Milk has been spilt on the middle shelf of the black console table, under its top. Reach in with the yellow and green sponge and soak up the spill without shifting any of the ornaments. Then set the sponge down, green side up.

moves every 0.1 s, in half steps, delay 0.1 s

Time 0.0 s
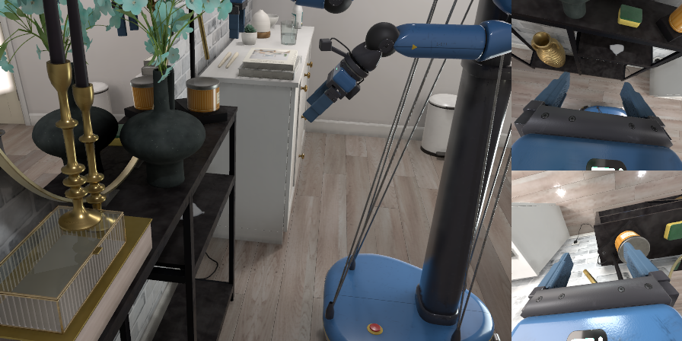C526 R488583671500600500485500401094e563550656 L536602547437577512517499598094e653549541

hold
R501504493497506500500
R500510482491514498500
R497518466485528496500
R494526451478540495500
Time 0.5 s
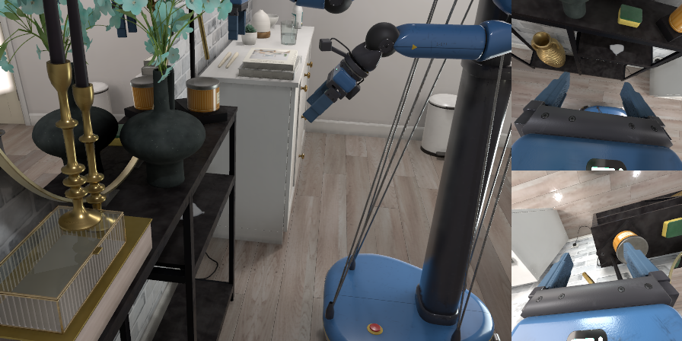C526 R488585668501600496478496403094e563550656 L536603547437577512517499598094e653549541

R493530440474548494500
R493532437472552493500
R494532438472550493500
R493532440471550494500
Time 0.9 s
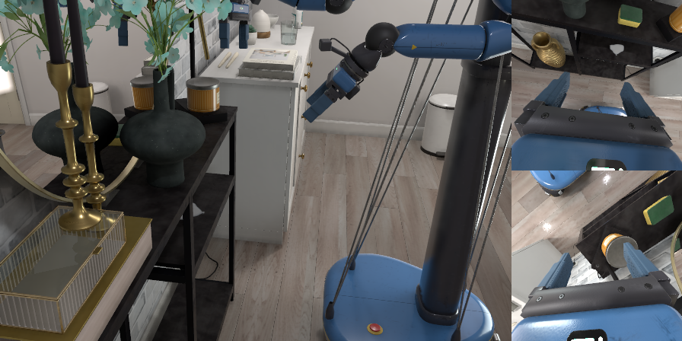C526 R486590656501598479448483417094e563550656 L536603547437577512517499598094e653549541

R491532438471552494500
R491530438472552493500
R490530440472552493500
R489532441471552494500
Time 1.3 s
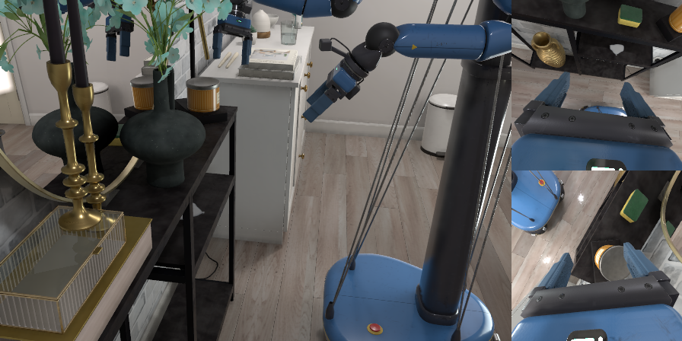C526 R485597643494591460419472448094e567552654 L536603547437577512517499598094e652549541

R489530441471550494500
R489530441473550496500
R489530441474552494500
R487530443472552493500
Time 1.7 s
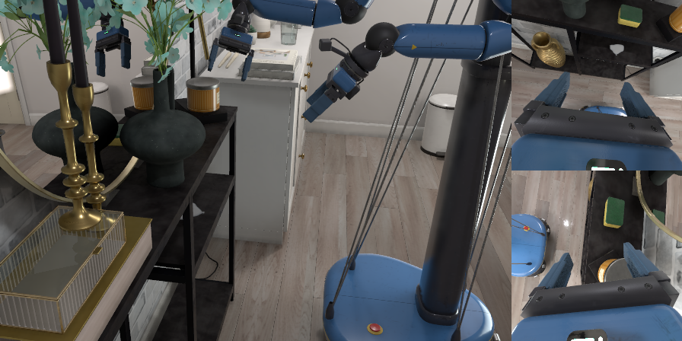C526 R482605628478581445405470495094e573556652 L536603547437577512517499598094e652549541

R486530444471552494500
R486532444473552496500
R488532446474552494500
R488530446473552496500
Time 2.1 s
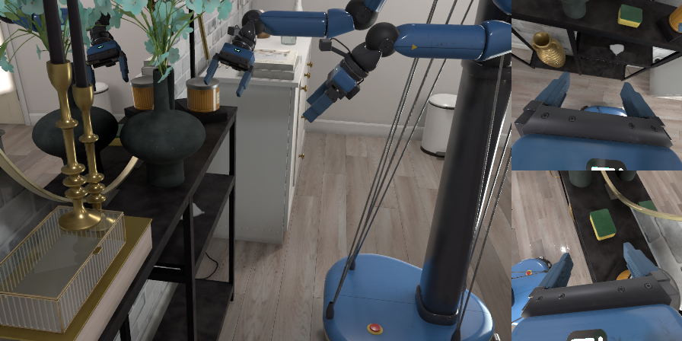C526 R479612615459570441410479538094e581560648 L536603547437577512517499598094e652549541

R488530449473552496500
R490530450474550494500
R490524458478542495500
R491518470484530497500
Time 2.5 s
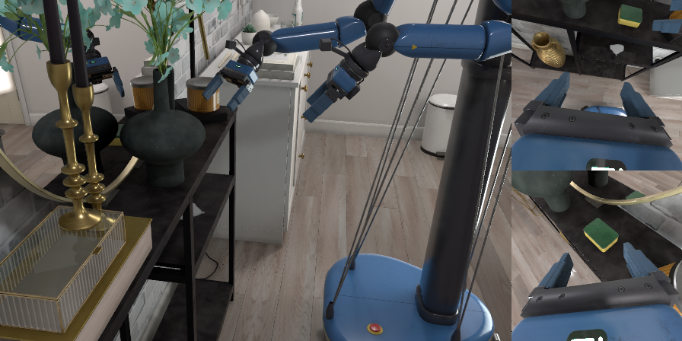C526 R476619604441561447430495571094e587562644 L536603547437577512517499598094e652549541

R496510483490518500500
R499504494
hold
hold
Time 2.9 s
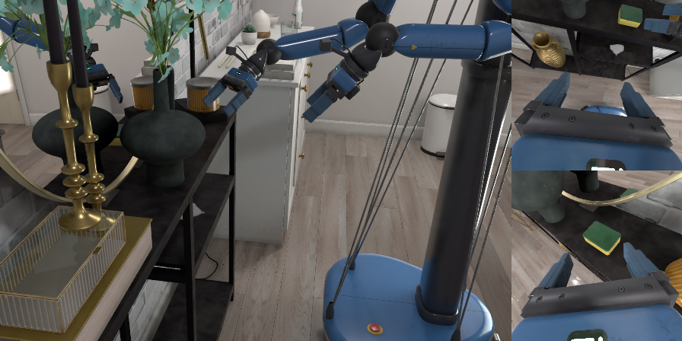C526 R475621601436559450439500579094e588562643 L536603547437577512517499598094e652549541

hold
hold
R498498499 L500502500
L500504500
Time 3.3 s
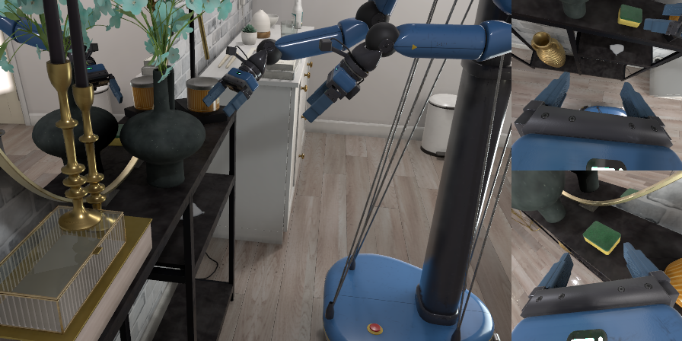C526 R475621601436559450439500579094e588562643 L536603547437577512517499598094e652549541

Re504512501 L500508500e500510500
L500510500e502514501
Re507518501 L500512500e500516500
Re507518501 L500514500e500516500
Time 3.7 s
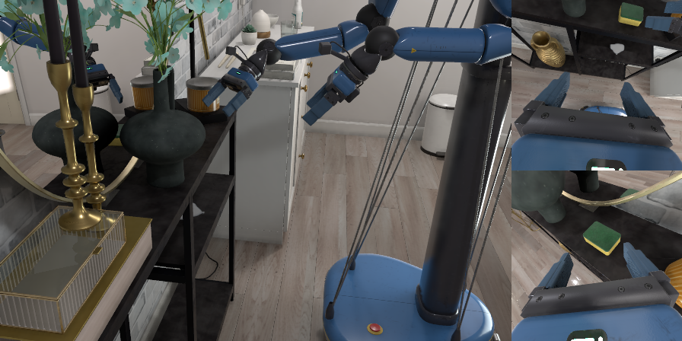C526 R475621601436559450439500579094e589564643 L536605547437577512517499598094e652550541

Re507520501 L500518500e500518500
R500498500e507522501 L500518500e500520500
Re507524501 L500522500e500522500
Re506526499 L500524500e500524500
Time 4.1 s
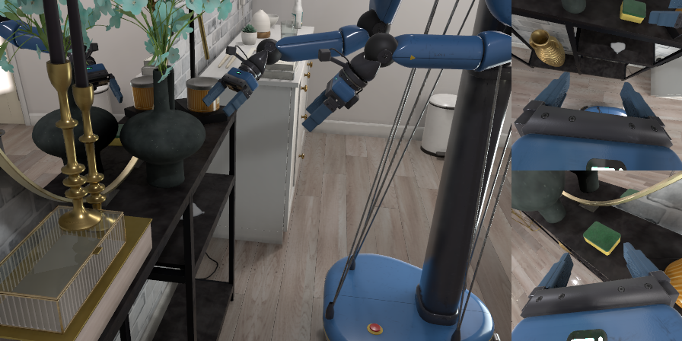C526 R475621601436559450439500579094e590569643 L536609547437577512517499598094e652554541

Re506528499 L500526500e500528500
Re506532499 L500530500e500530500
Re504534501 L500532500e500532500
Re504534501 L500532500e500534500
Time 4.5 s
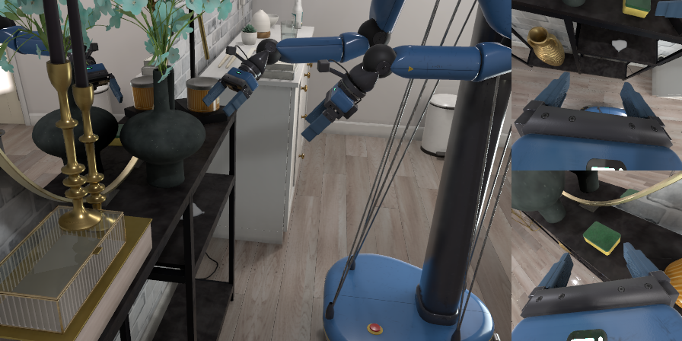C526 R475621601436559450439500579094e591575643 L536615547437577512517499598094e652561541

Re503536500 L500534500e500534500
Re503538500 L500536500e502536501
Re503540500 L502536501e502538501
Re500540500 L500538500e500540500
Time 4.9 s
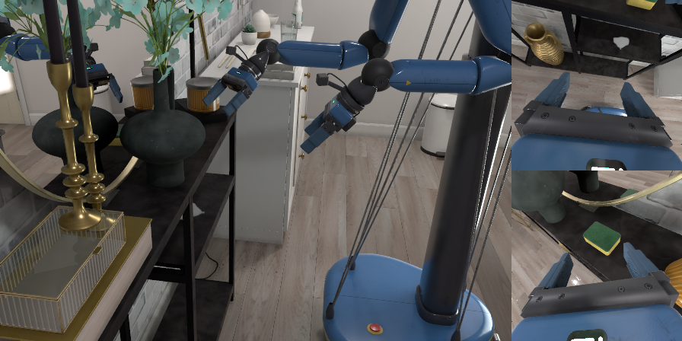C526 R475621601436559450439500579094e592583643 L536623547437577512517499598094e652568541

Re498540499 L500540500e500540500
Re498540499 L500542500e500540500
Re496540499 L501544498e500540500
Re496540499 L500544500e500540500
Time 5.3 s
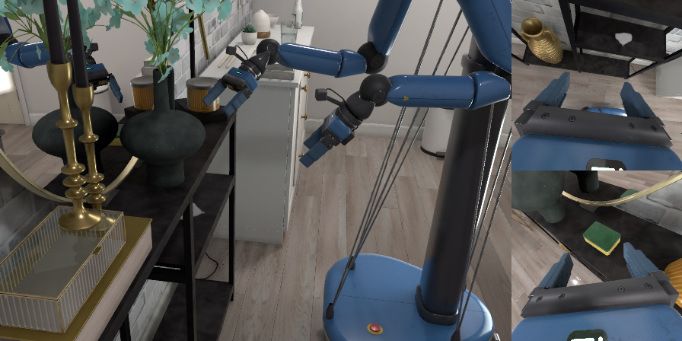C526 R475621601436559450439500579094e592592643 L536633547437577512517499598094e652577541

Re496538499 L500544500e500540500
R500498500e494538498 L500544500e500540500
Re493538499 L500542500e500540500
Re491538498 L500540500e500540500
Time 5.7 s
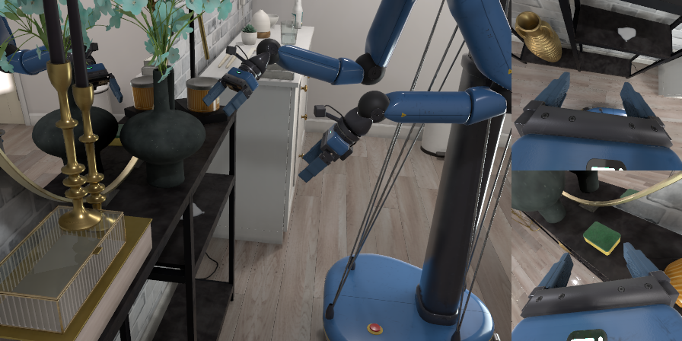C526 R475621601436559450439500579094e591600643 L536643547437577512517499598094e652586541

Re490538497 L500540500e500540500
Re488538498 L500540500e500540500
Re488538498 L500540500e500540500
Re487536497 L500540500e500540500
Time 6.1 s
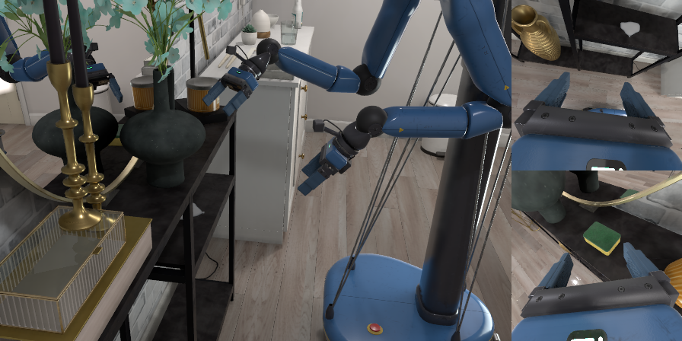C526 R475620601436559450439500579094e589609643 L536652547437577512517499598094e652595541

Re487536497 L500540500e500540500
Re484536497 L500540500e500540500
Re484536497 L500540500e500540500
Re484534497 L500538500e500540500
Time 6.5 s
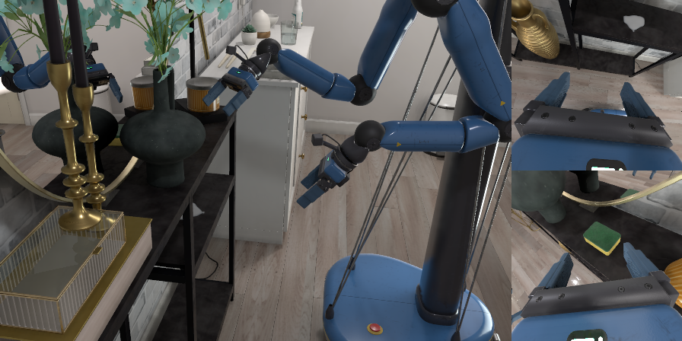C526 R475620601436559450439500579094e586617642 L536661547437577512517499598094e652604541

Re483534496 L502538501e500540500
Re483534496 L502540501e500540500
Re483534496 L501540498e500540500
Re480532496 L500540500e500540500
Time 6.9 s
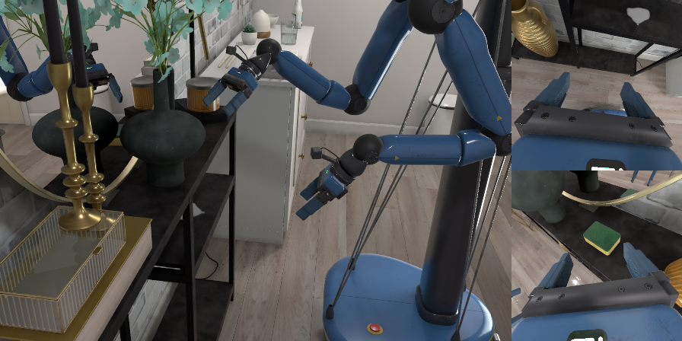C526 R475621601436559450439500579094e582624642 L536669547437577512517499598094e652613541

Re480532496 L500538500e500540500
Re480532496 L500536500e500540500
R500500500e478530495 L500534500e500540500
Re478530495 L500532500e500540500
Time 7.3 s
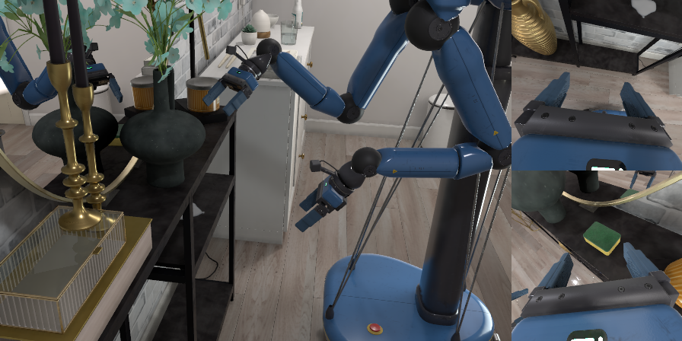C526 R475621601436559450439500579094e578632641 L536678547437577512517499598094e652622541

Re478528495 L500530500e502538501
Re480524496 L500530500e500534500
Re483520496 L500528500e500528500
R500500500e485516496 L500526500e500524500
